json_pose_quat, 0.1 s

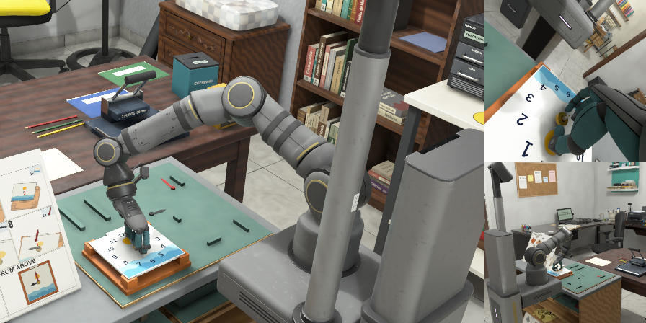R 392 223 44, 0 0 -100, -99 16 0, 16, tips 14 20 91, 14 59 91, 5 36 62. Base. Camera -593 960 974, 60 -63 -49, -68 -73 10
{"arm": {"position": [0.392, 0.223, 0.044], "rotation": [0.002, -0.647, 0.763, -0.001], "gripper": 0.016, "thumb": [0.014, 0.020, 0.091], "index": [0.014, 0.059, 0.091], "middle": [0.005, 0.036, 0.062]}, "base": [0.000, 0.000, 0.000]}

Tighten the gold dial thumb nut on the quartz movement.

{"arm": {"rotation": [0.001, -0.649, 0.761, -0.003], "gripper": 0.015, "thumb": [0.014, 0.019, 0.091]}}
